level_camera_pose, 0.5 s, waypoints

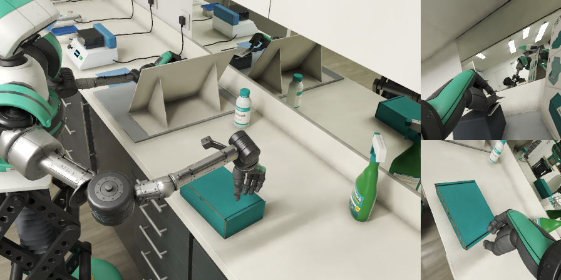R 123 807 894, -7 99 -16, 37 17 91, 22, tips 15 28 125, 21 66 126, 4 65 125, -13 66 121, -28 69 109. L -78 836 1761, 81 41 41, -23 88 -42, 0, tips 15 -40 124, 17 -51 125, 6 -44 64, -9 -41 57, -21 -41 52. Base. Camera 956, 3 58 82, 100 -5 0
R531702474493599484537517591022t500500500i500500500m500500500r500500500l500500500 L481709690581541541477588458000t500500500i500500500m500500500r500500500l500500500 B500500500

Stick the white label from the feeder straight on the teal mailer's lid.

R531702473493599485537517591022 L481692693587537532489579439000t501493497i501509496m500499498l500500499
